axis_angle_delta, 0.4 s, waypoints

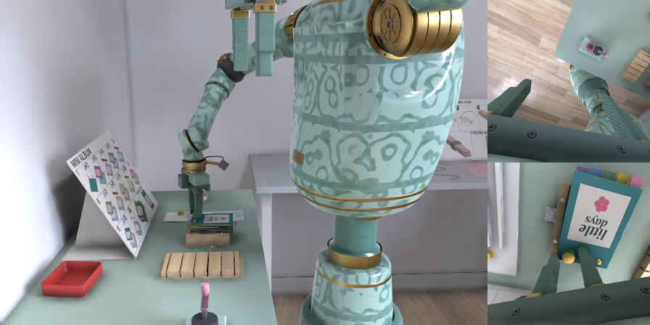R 330 -329 852, 1 0 -100, -23 97 0, 30. L 333 318 1292, 0 0 -100, 0 -100 0, 110. Base. Camera 495 935 1321, -23 -94 -25, -97 24 -1

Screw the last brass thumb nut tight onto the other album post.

right position: 0.0 0.0 0.0; rotation: 0.00 0.00 1.00 47.4
left position: 0.0 0.0 0.0
base: 0.0 0.0 0.0
